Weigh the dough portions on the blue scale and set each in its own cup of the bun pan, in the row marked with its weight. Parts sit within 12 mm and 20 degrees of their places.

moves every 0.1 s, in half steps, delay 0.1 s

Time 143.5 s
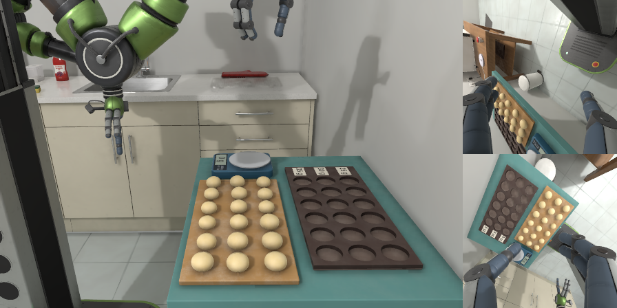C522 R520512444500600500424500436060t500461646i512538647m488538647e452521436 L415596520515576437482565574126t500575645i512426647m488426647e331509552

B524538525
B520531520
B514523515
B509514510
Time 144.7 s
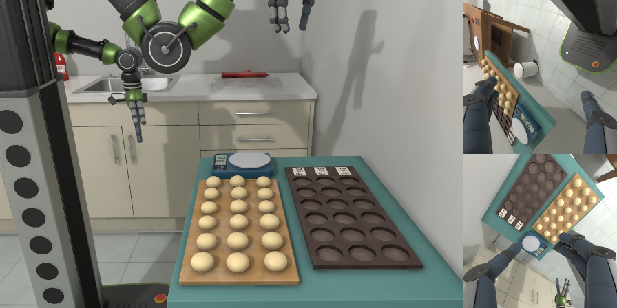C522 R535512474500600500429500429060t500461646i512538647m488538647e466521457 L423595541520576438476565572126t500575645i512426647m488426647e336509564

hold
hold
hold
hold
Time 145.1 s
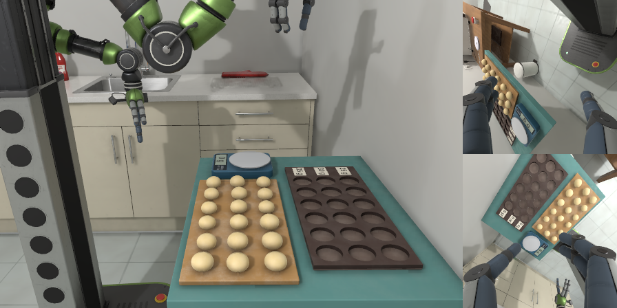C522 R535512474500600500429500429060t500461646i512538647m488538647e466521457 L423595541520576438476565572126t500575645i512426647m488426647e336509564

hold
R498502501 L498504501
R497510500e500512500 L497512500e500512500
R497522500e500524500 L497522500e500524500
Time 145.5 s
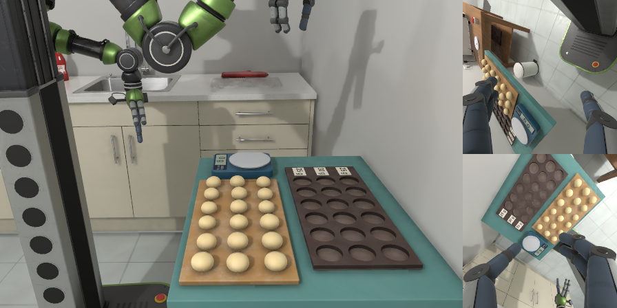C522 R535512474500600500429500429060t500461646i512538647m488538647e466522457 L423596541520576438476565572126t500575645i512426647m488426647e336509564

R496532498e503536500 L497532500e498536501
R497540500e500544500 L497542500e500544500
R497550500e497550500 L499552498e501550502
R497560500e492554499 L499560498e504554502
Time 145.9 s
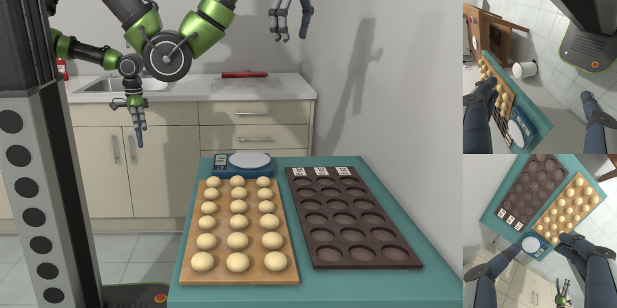C522 R535519474500600500429500429060t500461646i512538647m488538647e466529457 L423603541520576438476565572126t500575645i512426647m488426647e336517564

R497556500e494554499 L498556501e503552500
R497554500e497552500 L497554500e502550499
R497550500e500550500 L497550500e500550500
R497550500e500550500 L497550500e500550500
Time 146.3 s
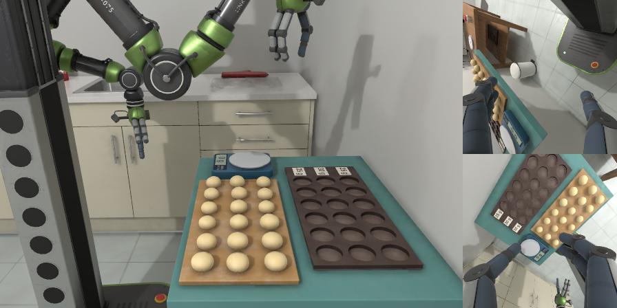C522 R535528474500600500429500429060t500461646i512538647m488538647e465536457 L423612541520576438476565572126t500575645i512426647m488426647e337524564

R497548500e500550500 L497550500e500550500
R497546500e500548500 L497548500e500550500
R497548500e500548500 L497548500e500550500
R497546500e500548500 L500546500e500550500
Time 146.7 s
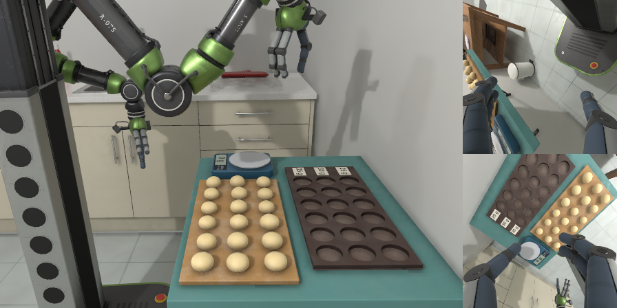C522 R535539474500600500429500429060t500461646i512538647m488538647e465548457 L423622541520576438476565572126t500575645i512426647m488426647e337535564

R497544500e503548500 L500546500e500548500
R497546500e500548500 L500548500e500548500
R499546498e500548500 L497546500e500548500
R497548500e500548500 L497548500e500548500
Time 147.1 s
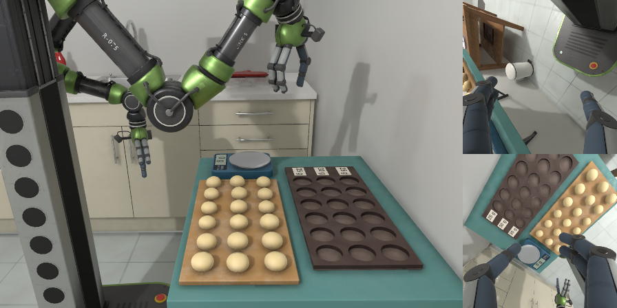C522 R535547474500600500429500429060t500461646i512538647m488538647e465557457 L423631541520576438476565572126t500575645i512426647m488426647e337544564

R497546500e502548499 L497546500e498548501
R497546500e500548500 L497548500e500548500
R497546500e500548500 L497548500e500548500
R497546500e500548500 L497548500e500548500
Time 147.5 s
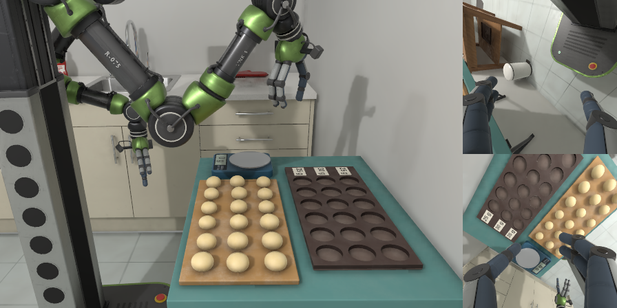C522 R535556474500600500429500429060t500461646i512538647m488538647e465566457 L423640541520576438476565572126t500575645i512426647m488426647e337553564

R497548500e500548500 L500548500e500550500
R499548498e500548500 L500548500e500550500
R499548498e500548500 L500548500e500550500
R497546500e500548500 L497546500e500548500
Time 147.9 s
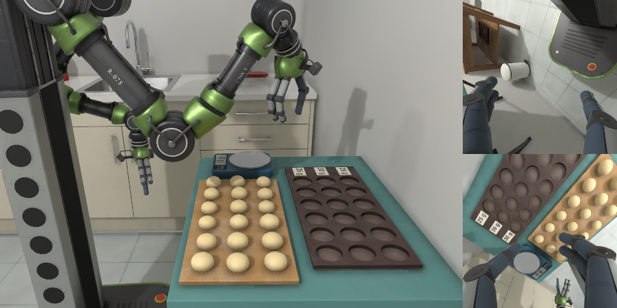C522 R535565474500600500429500429060t500461646i512538647m488538647e465575457 L423649541520576438476565572126t500575645i512426647m488426647e337562564

R497544500e501548502 L497546500e500548500
R497540500e504546502 L497542500e497546500
R498534501e508542501 L497534500e496544501
R498524501e507532502 L499524498e497532500
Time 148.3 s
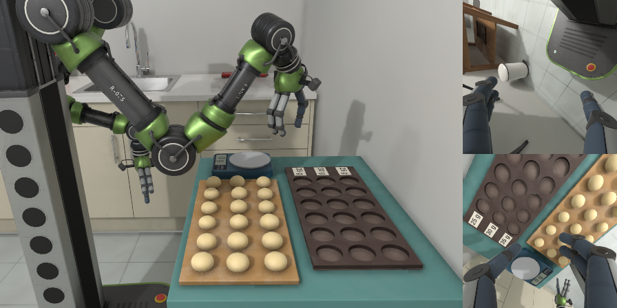C522 R535573474500600500429500429060t500461646i512538647m488538647e465583457 L423657541520576438476565572126t500575645i512426647m488426647e336571564

R497512500 L500514500
hold
hold
hold
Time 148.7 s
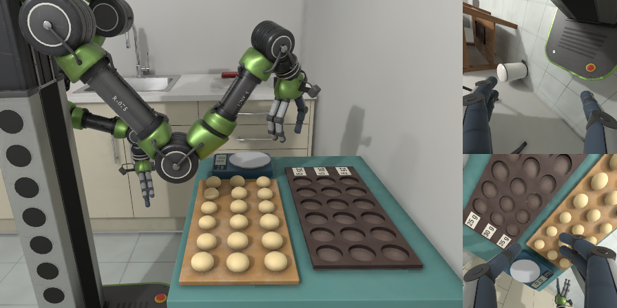C522 R535576474500600500429500429060t500461646i512538647m488538647e466585457 L423660541520576438476565572126t500575645i512426647m488426647e336573564

R487510506500498500500 L497500500
R475522513500494500500
R454540526500490500500
R439552536500486500500
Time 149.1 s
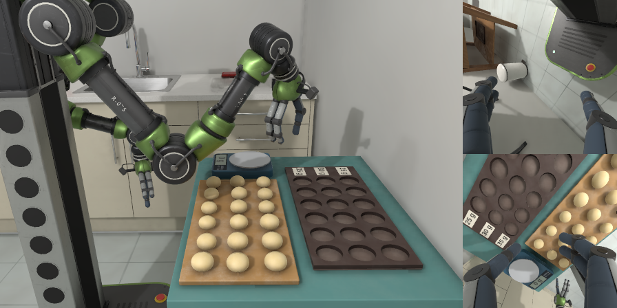C522 R532578475500600500431500428060t500461646i512538647m488538647e462588458 L423660541520576438476565572126t500575645i512426647m488426647e336573564

R424564543500484500500
R419570547500482500500
R416574546500482500500
R416574546500482500500
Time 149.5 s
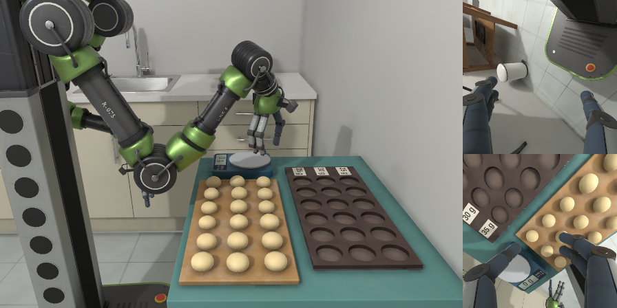C522 R521588482500600499437500422060t500461646i512538647m488538647e450594459 L423660541520576438476565572126t500575645i512426647m488426647e336573564

R422572541501484502500
R433568538501486502500
R449556529501488502500
R466544518
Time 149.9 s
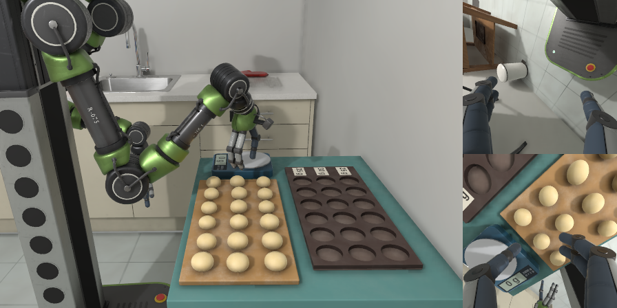C522 R505603491500600500447500415060t500461646i512538647m488538647e429601458 L423660541520576438476565572126t500575645i512426647m488426647e336573564

R482528510502496499500
R493518504
hold
hold
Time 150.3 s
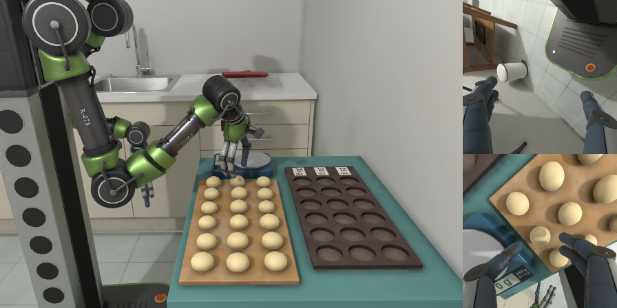C522 R502608493500600500449500414060t500461646i512538647m488538647e425601457 L423660541520576438476565572126t500575645i512426647m488426647e336573564

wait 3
R500500500
hold
hold
R500516500t500505500i500495500m500495500
R500530500
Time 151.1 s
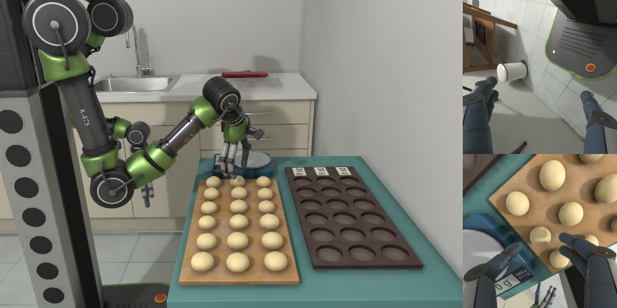C522 R502609493500600500449500414059t500462646i512538647m488538647e424601457 L423660541520576438476565572126t500575645i512426647m488426647e336573564

R499540498t500505500i500495500m500495500
R499538498t500505500i500495500m500495500
R499530498t500502499i500498499m500498499
R500520500t500506499i500495499m500495499
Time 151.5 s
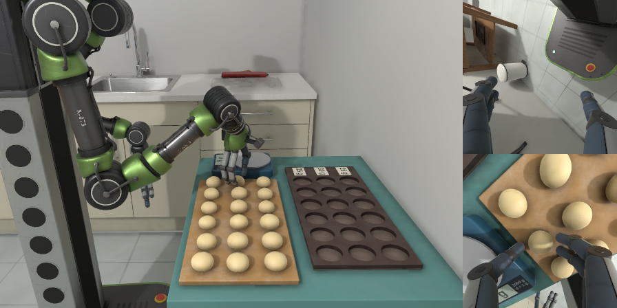C522 R502615493500600500449500414048t500467646i512532647m488532647e422602456 L423660541520576438476565572126t500575645i512426647m488426647e336573564

Rt500502500i500499500m500499500
Rt500504500i500497500m500497500
Rt500501500i500499500m500499500
R499500498t500499500i500499500m500499500
hold
Rt500504500i500496500m500496500
hold
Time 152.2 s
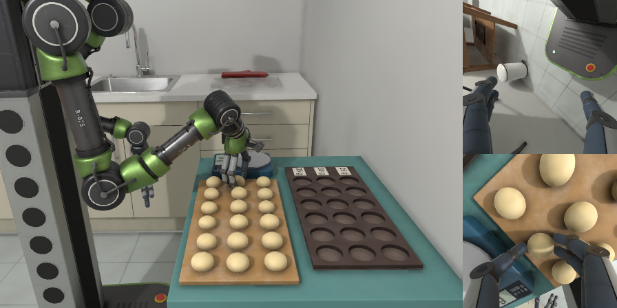C522 R502617492500600500449500414042t500470645i512529646m488529646e420602455 L423660541520576438476565572126t500575645i512426647m488426647e336573564

Ri500495500m500495500
Rt500501500i500499500m500499500
Rt500503499i500498499m500498499
Rt500507498i500495499m500495499
R500498500t500509497i500494498m500494498
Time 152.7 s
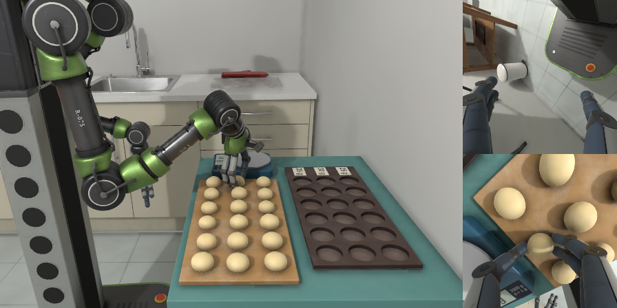C522 R502617492500600500449500414036t500473646i512527647m488527647e420602455 L423660541520576438476565572126t500575645i512426647m488426647e336573564

R498486501t500508498
R499470506i500493498m500493498
R506448523i500494499
R514436545498500501500m500494499
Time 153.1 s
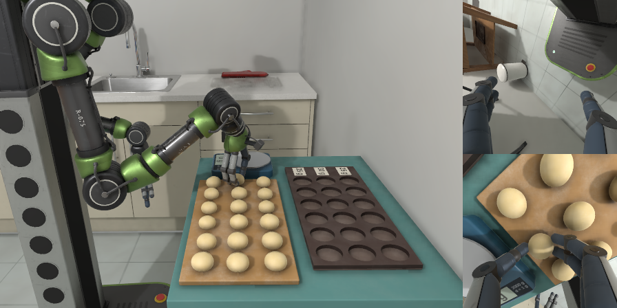C522 R502615493500600500449501414033t500475645i512525646m488526646e421602456 L423660541520576438476565572126t500575645i512426647m488426647e336573564

R523442577m500494499
R530462602
R534484615 L500500500
R534498615
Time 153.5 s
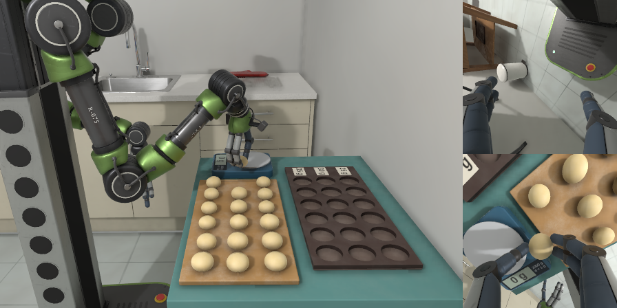C522 R506606505500600499449499414031t500476645i512524646m488525646e433599462 L423660541520576438476565572126t500575645i512426647m488426647e336573564

R527514598t500507499i500495499m500494499
R520526577
R511528548
R505524522t500507498i500494499m500493499
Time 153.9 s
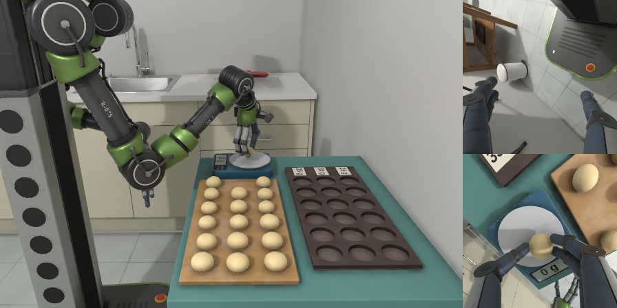C522 R512608525499600499449499414030t500477645i512524646m488524646e440596471 L423660542520576438476565572126t500575645i512426647m488426647e336573564

R502514506
hold
hold
hold
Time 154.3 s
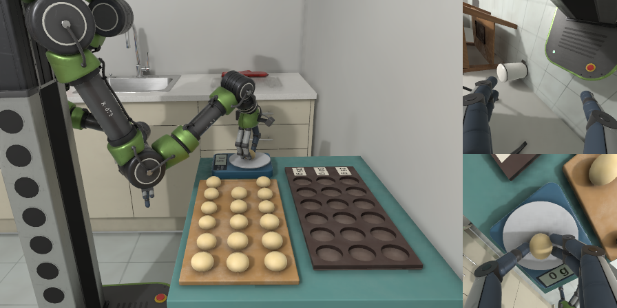C522 R512611527500600499449499414029t500477645i512523646m488524647e440596471 L423660541520576438476565572126t500575645i512426647m488426647e336573564

R499500498t500505499i500495499m500495499
R499502498t500502500i500499500m500498500
Rt500499500i500501500m500501500
Rt500498500i500503500m500502500
R497498500t500497500i500504500m500504500
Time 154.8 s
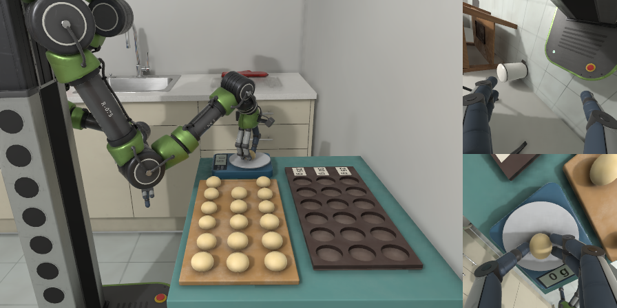C522 R512611527500600500449500414031t500476645i512524646m488525647e440596471 L423660541520576438476565572126t500575645i512426647m488426647e336573564

R496498501t500496500i500505500m500505500
Rt500494500i500505500
R497498500i500503500
hold
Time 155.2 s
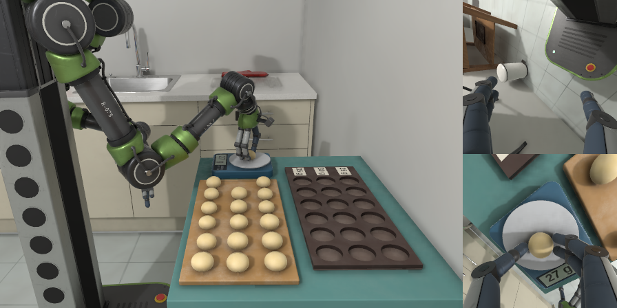C522 R512611527500600500449500414039t500472645i512529646m488529647e440596471 L423660541520576438476565572126t500575645i512426647m488426647e336573564

hold
hold
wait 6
Rt500504500i500495500m500494499
hold
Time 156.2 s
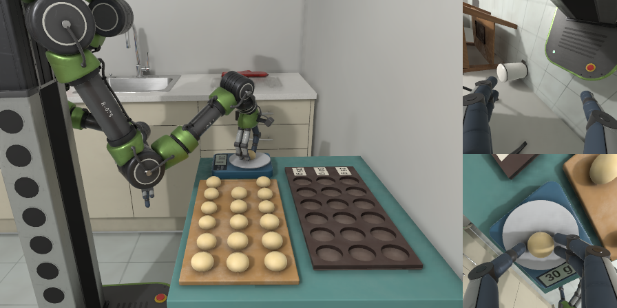C522 R512611527500600500449500414042t500470645i512529646m488529647e440596471 L423660541520576438476565572126t500575645i512426647m488426647e336573564

Rt500504500
Rt500504500i500495500m500495500
Rt500501500i500499500m500499500
Rt500504499i500497499m500497499
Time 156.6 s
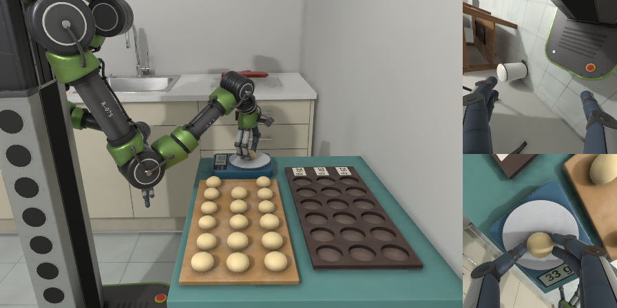C522 R512611527500600500449500414036t500472646i512526647m488525647e440596471 L423660541520576438476565572126t500575645i512426647m488426647e336573564

Rt500508498i500495499m500495499
Ri500494498m500494498
R500494497t500509498i500493499m500493499
R503482495i500493498
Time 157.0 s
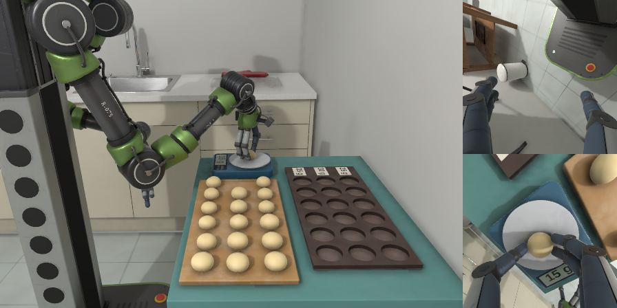C522 R512611527500600500449499414033t500474645i512525646m488524646e440596471 L423660541520576438476565572126t500575645i512426647m488426647e336573564

R521474485
R548470473i500493498m500493498
R573476460
R590484451
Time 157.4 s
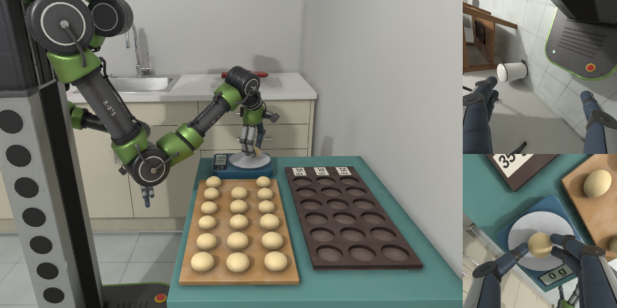C522 R518607524500600500449500414031t500475645i512524646m488523646e443595472 L423660542520576438476565572126t500575645i512426647m488426647e336573564

R599492444
R602496441
R602498441
R600498442
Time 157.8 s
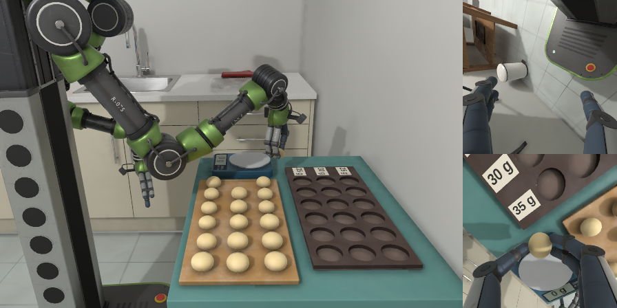C522 R536605514499600500449499414030t500476645i512523646m488522646e455590471 L423660541520576438476565572126t500575645i512426647m488426647e336573564

R600498442
R600500442
R593510446502500499500
R582524452
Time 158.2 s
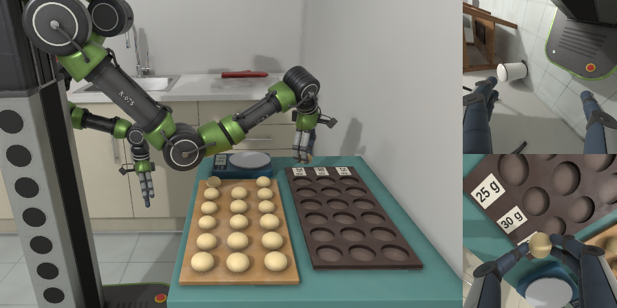C522 R557606503499600500449499414029t500476645i512523646m488522646e470581468 L423660541520576438476565572126t500575645i512426647m488426647e336573564

R563540463
R544552474
R523552486
R509540492
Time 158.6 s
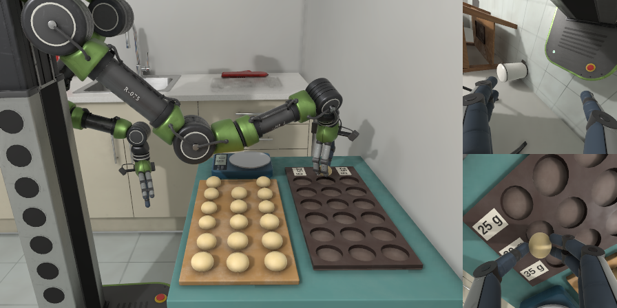C522 R567615497499600500449500414029t500476645i512523646m488522646e475577466 L423660541520576438476565572126t500575645i512426647m488426647e336573564

R502524496
R499510498
hold
hold
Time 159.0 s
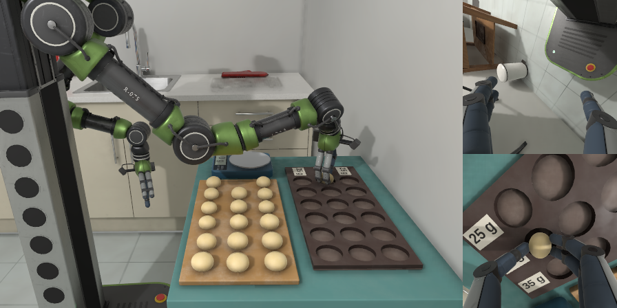C522 R567618497500600500449500414029t500476645i512523646m488522646e475577465 L423660541520576438476565572126t500575645i512426647m488426647e336573564

hold
hold
hold
R497496500
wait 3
Rt500505499i500495499
R497496500t500502500i500498500m500498500
R497494500t500499500i500501500m500501500
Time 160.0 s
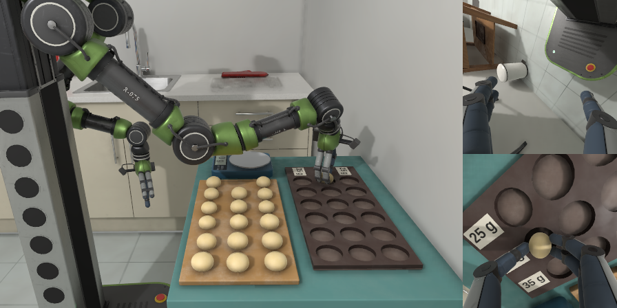C522 R567618497500600500449500414029t500476645i512523646m488522646e475577465 L423660541520576438476565572126t500575645i512426647m488426647e336573564

R497490500t500498500i500502500m500502500
R497478500t500497500i500504500m500504500
R492464499t500496500i500505500m500505500
R476450496t500489500i500511500m500512500
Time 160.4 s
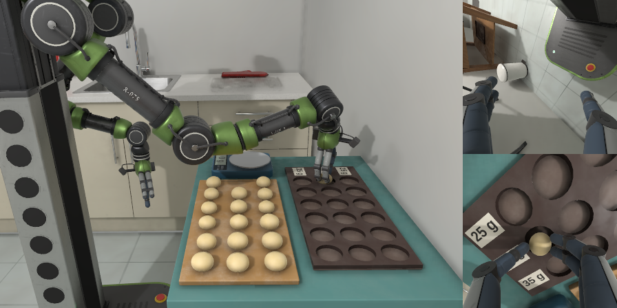C522 R567616497500600500449500414033t500474645i512525646m488524646e475577465 L423660541520576438476565572126t500575645i512426647m488426647e336573564

R456444495
R437452493m500508500
R421466490
R409482487
